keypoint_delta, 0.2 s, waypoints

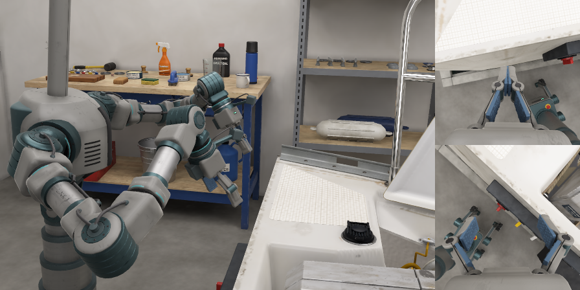R 22 457 1115, 40 88 25, 53 0 -85, 96. L 91 449 1474, 50 84 -23, -43 1 -90, 0. Base. Camera 1209, 0 29 96, 100 -1 0

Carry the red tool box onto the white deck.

R499499502501501499501500499 L499500502499500495503500504 B481616595
